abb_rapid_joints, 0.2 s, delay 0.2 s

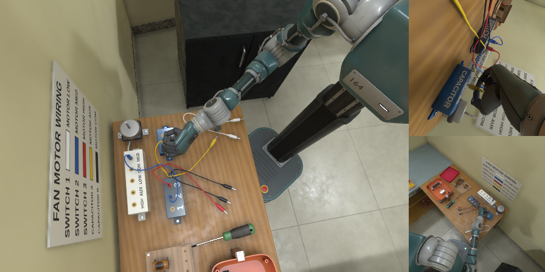R joints -17 18 -3 105 -25 -20 -34, 495 -293 63, 64 -67 -36, 71 70 -4, 1, tips 17 35 106, 19 56 108, 7 45 63, -10 43 56, -22 42 51. Torso joints 825. Base. Camera 578 -34 865, -25 -22 -94, -77 64 6
MoveAbsJ [-17.3,18.2,-2.5,105.4,-25.3,-20.3,-34.1], vmax, fine, tool0;
g_MoveTo 0.6;
Set_thumb [17.2,35.2,105.9];
Set_index [18.5,56.3,107.9];
Set_middle [6.6,45.3,62.7];
Set_ring [-9.7,42.7,56.4];
Set_little [-21.5,41.7,51.2];
Set_torso [824.6];
Set_base [0.0,0.0,0.0];

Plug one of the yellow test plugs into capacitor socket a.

MoveAbsJ [-16.8,18.4,-2.9,102.6,-24.3,-19.0,-33.4], vmax, fine, tool0;
g_MoveTo 0.0;
Set_thumb [20.5,56.1,93.0];
Set_index [23.1,36.3,93.2];
Set_middle [6.6,44.5,63.3];
Set_ring [-10.2,42.4,56.0];
Set_little [-21.1,41.7,51.4];
Set_base [-0.2,0.0,0.0];
